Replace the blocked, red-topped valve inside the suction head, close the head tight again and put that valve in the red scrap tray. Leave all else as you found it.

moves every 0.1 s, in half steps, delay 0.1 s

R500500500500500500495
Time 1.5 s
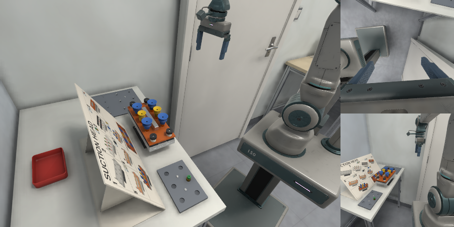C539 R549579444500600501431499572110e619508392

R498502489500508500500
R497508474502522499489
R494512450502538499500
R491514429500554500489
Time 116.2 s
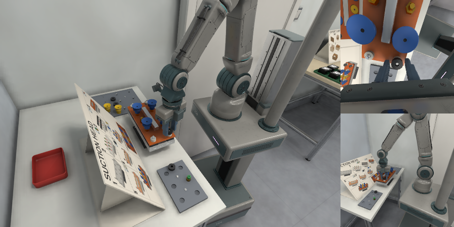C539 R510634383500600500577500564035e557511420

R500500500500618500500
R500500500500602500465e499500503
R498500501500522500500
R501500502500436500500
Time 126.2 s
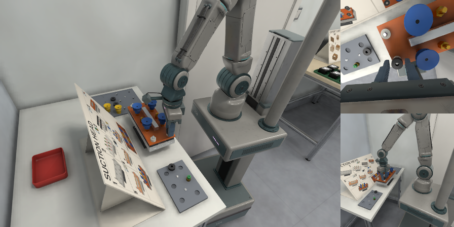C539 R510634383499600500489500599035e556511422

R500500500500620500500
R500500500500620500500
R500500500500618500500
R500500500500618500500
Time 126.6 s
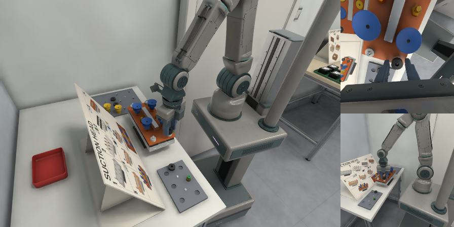C539 R510634383499600500569500572035e557510420

R500500500500620500500
R500500500500620500500
R500500500500604500465e498500501
R500500500500524500500
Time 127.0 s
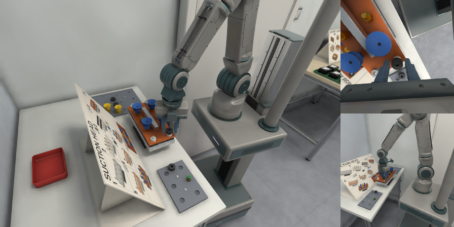C539 R510634383500600500600500495034e558510419

R500498500500436500500
R500498500500388500500
R500498500500380500500
R500498500500380500500
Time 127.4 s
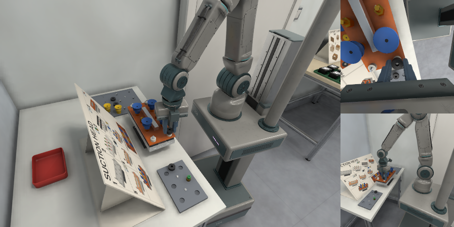C539 R510634383500600500592500538026e557511420

R500498500500380500500
R500498500500380500500
R500498500500380500500
R500498500500380500500
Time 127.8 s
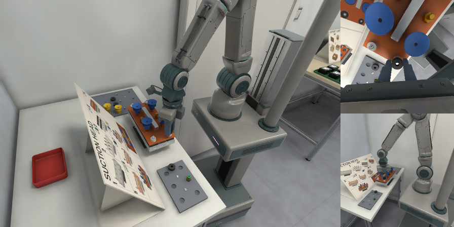C539 R510634383499600500530500595026e556511421

R500496500500380500500
R500496500500380500500
R500496500500380500500
R500496500500380500500
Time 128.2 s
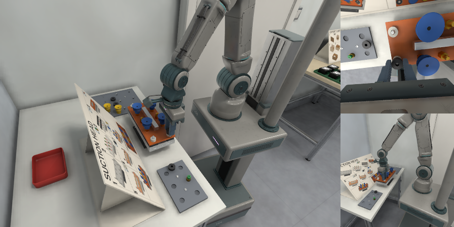C539 R510634383499600500446500584026e556511422

R500496500500380500500
R500496500500380500500
R500496500500380500500
R500496500500380500500
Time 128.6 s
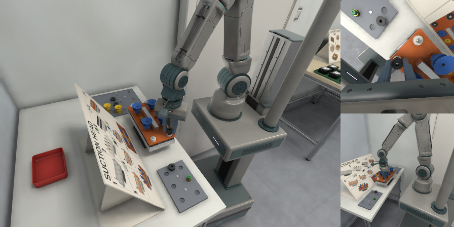C539 R510633383499600500401499513026e555511424

R500496500500380500500
R500496500500380500500
R500494500500380500500
R500494500500380500500
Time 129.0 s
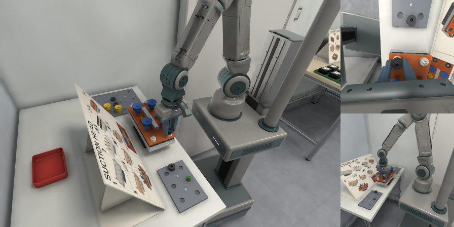C539 R510633383499600500426500432026e553511426

R501498502500382500500
R500500500500382500500e487504517
R500500500500388500500
R500500500500428500500
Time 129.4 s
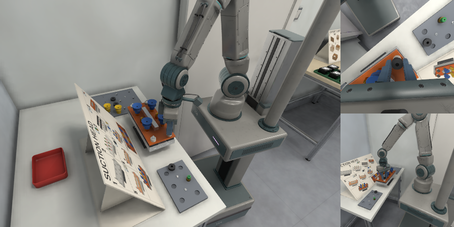C539 R510633383499600500504500400026e552511428

hold
R500500500500496500500
hold
hold
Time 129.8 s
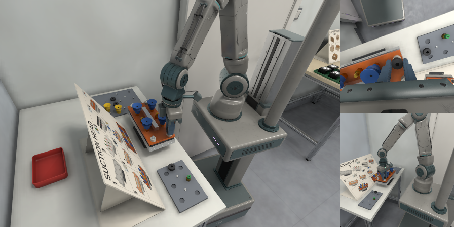C539 R510633383499600500525500403026e551511430

R500478500500530500500
R501462495500562500500
R502470471500586500500
R501496446500598500500
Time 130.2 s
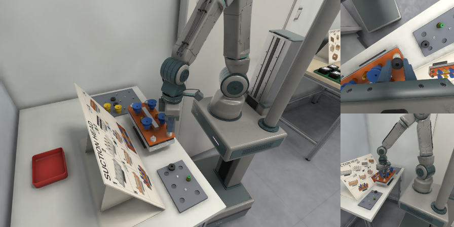C539 R510628382499600500496500400026e555510429

R498522429500602500500
R501536423500602500500
R502544420500602500500
R501550418500604500500
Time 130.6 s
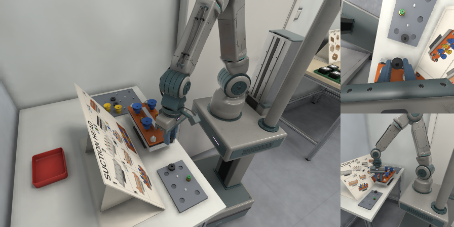C539 R510633367499600500430500429026e547513422

R500556421498606501500
R501558426498606501500
R502560436498606501500
R502562448500600500500
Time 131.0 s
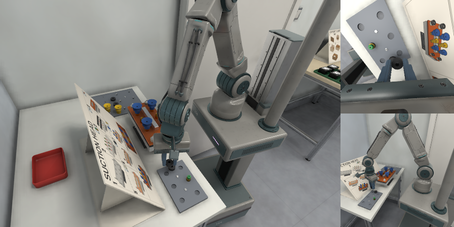C539 R511644351500600500400500497026e538520407

R501556469500564500500
R499542491498526501500
R499522503
R499508503
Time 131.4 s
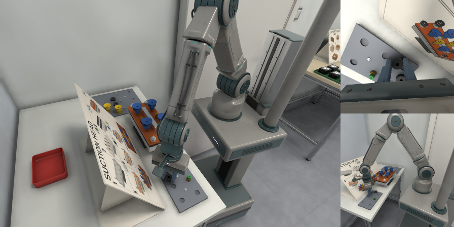C539 R511655346499600500406500535026e535527394

hold
hold
R500502500500500500512
hold
hold
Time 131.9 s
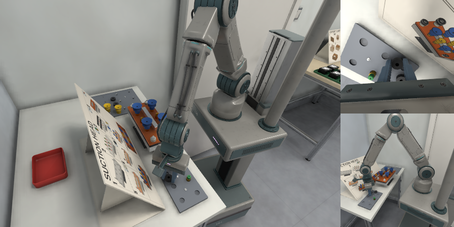C539 R511655346499600500406499535034e535527394

hold
R500488500500502500500
R500466500500508500500
R500444507500528500500
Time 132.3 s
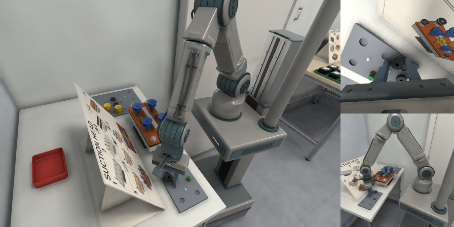C539 R511655346499600500407499536038e535527394

R500434521500562500500
R501436534500590500495
R501440546500600500500
R499448554500600500500
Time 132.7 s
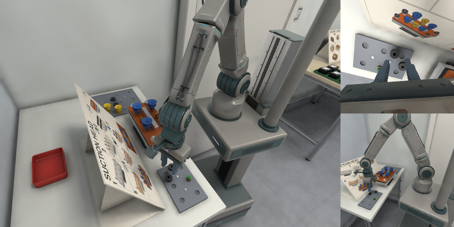C539 R511642349499600500428500570033e544520401

R498454561501600497500
R499460566499602498500
R499466570500602500500
R500474572502600499500
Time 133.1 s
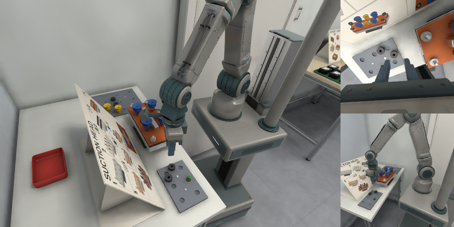C539 R511632362500600499494501600033e554513410

R498482573502600499500
R497494571502600499500
R499508563500600500500
R501512546500582500500
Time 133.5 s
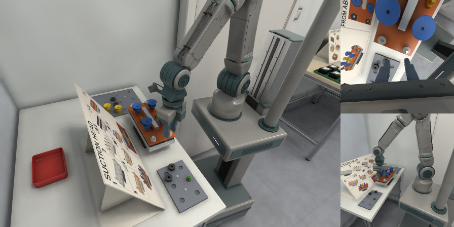C539 R510628377500600500563500578033e561510418

R500508523500544500500
hold
hold
hold
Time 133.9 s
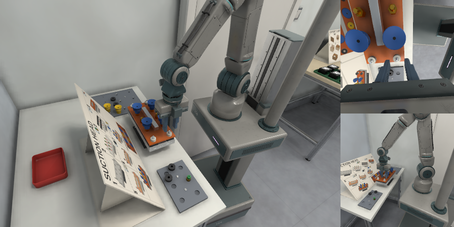C539 R510630383500600499587501549033e562510419

R500516500
R500530500
R499534498
R500528500
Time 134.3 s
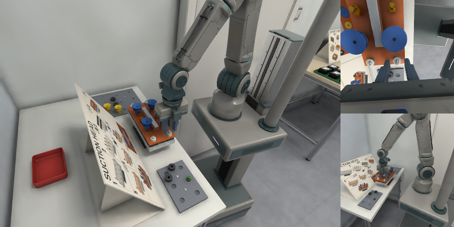C539 R510634383500600500587500549033e560510417

R501516502
hold
hold
R502500499501500502467
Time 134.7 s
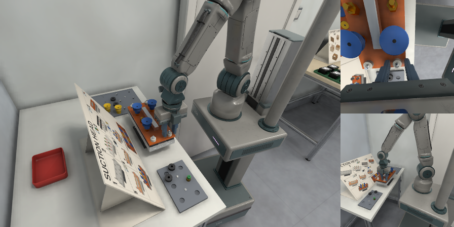C539 R510637383500600499587501549033e558511415

hold
hold
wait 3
R498474501
R499450498
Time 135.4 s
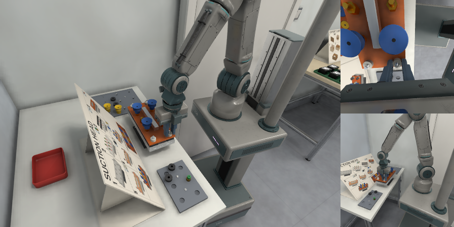C539 R510637383499600500587501549020e558511415

R503450482
R504468456
R507498420
R510522394
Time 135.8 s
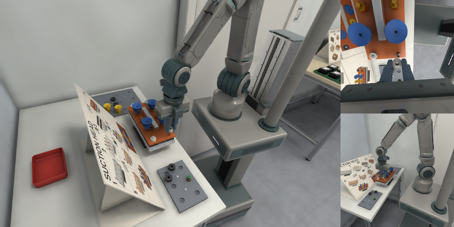C539 R511628379499600500587501549020e562510418

R513542384
R514550381
R514556385
R513562391
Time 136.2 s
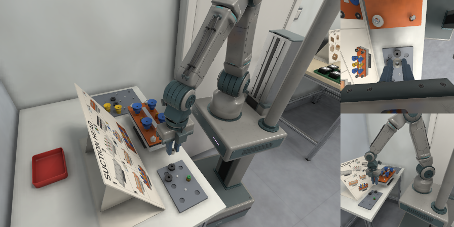C539 R513635356499600501587500549020e555515403

R510570406
R509572423
R504562456
R500546484
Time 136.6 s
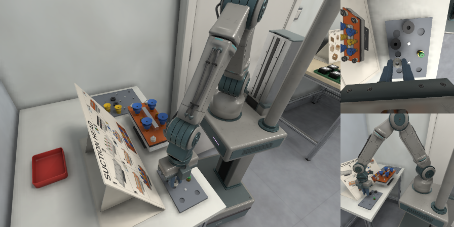C539 R516649335499600501587500549020e550526384

R498524501
hold
hold
hold
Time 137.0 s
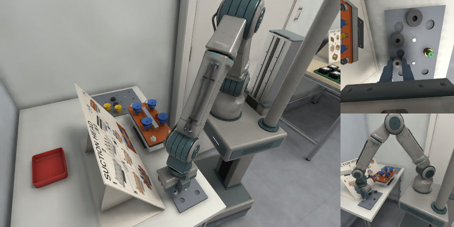C539 R516655333499600500587501549020e548529380

R500502500502500499513
hold
R500500500500500500500
hold
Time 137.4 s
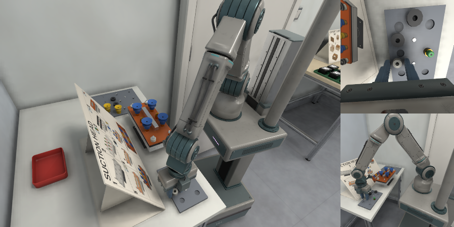C539 R516656333499600501587500549033e548530380

R499484503
R498462501
R493438516
R483422538
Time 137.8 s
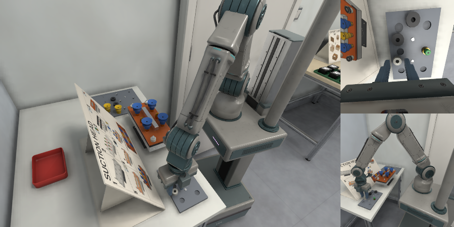C539 R516650334499600500587501549033e549528382

R469420562
R461428576
R455440586
R455452593
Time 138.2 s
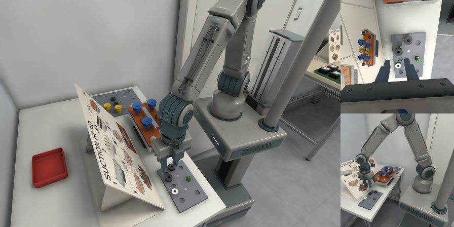C539 R509634347499600500587501549033e552519396

R452464597
R452478600
R456494588
R466510568
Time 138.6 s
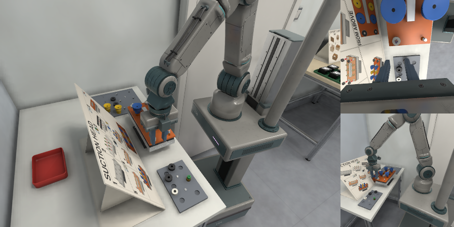C539 R499628368499600500587501549033e553514408

R478516543
R490510519
hold
R502498499500500500500
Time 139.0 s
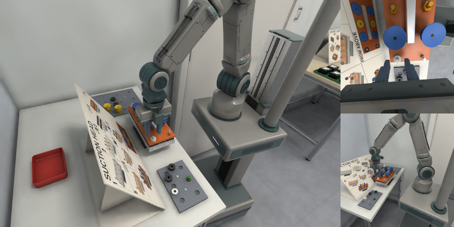C539 R495630375499600500587500549033e552514411

hold
R500508500
R500524500
R500532500
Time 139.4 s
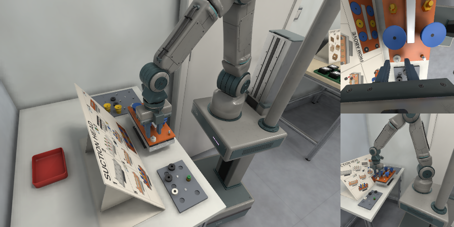C539 R495631375499600500587500549033e551514411

R500530500
R500522500
hold
R500502500
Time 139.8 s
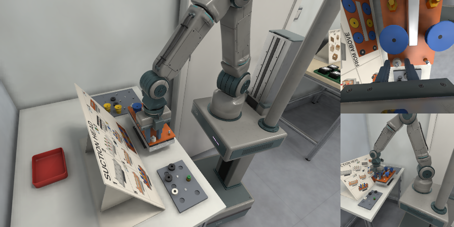C539 R495637375500600500587500549033e548516408

hold
R500500500500500500467
hold
hold
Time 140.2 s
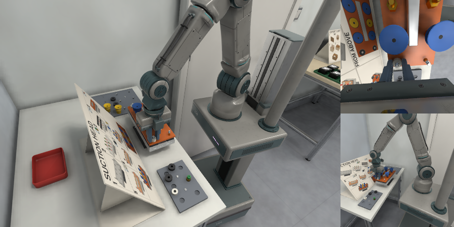C539 R495637375499600500587500549020e548516408

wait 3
R500476500
R502454499
R510448490
R520462475
